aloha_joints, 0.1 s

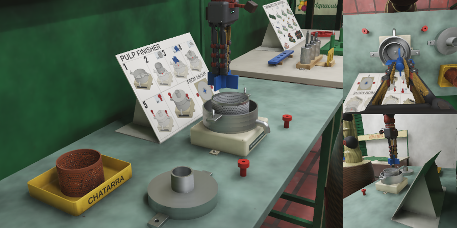R joints 24 0 29 100 1 50 -8, 482 -201 238, 1 0 -100, 29 96 1, 24. Torso joints 268. Base. Camera 311 825 510, 29 -88 -37, -96 -29 -5
[0.425, -0.007, 0.514, 1.751, 0.012, 0.873, -0.134, 0.18, 0.268, 0.000, 0.000, 0.000]

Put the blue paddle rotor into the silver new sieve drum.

[0.468, -0.008, 0.535, 1.773, -0.003, 0.836, -0.167, 0.12, 0.268, 0.000, 0.000, 0.000]
